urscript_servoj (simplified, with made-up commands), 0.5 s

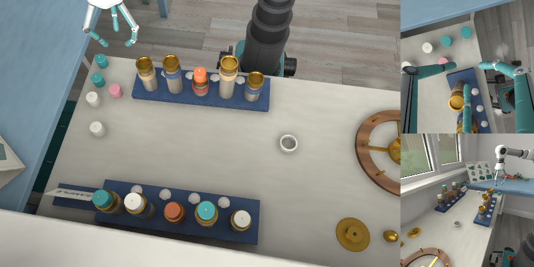R joints 127 103 -113 127 -98 104 69, 310 -448 165, -2 -14 -99, -71 70 -8, 51, tips 0 -32 200, 28 16 199, -28 16 199. Torso joints 266. Base. Camera 812 -128 779, -38 -8 -92, -14 99 -3
servoj([2.2231, 1.7932, -1.9723, 2.2161, -1.7100, 1.8223, 1.2068])
rq_move(180)
set_thumb([0.000, -0.032, 0.200])
set_index([0.028, 0.016, 0.199])
set_middle([-0.028, 0.016, 0.199])
set_torso([0.266])
set_base([0.000, 0.000, 0.0000])

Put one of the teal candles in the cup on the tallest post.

servoj([2.0571, 1.9587, -1.9876, 2.0969, -1.9398, 1.6385, 0.7929])
rq_move(181)
set_index([0.027, 0.015, 0.199])
set_torso([0.268])
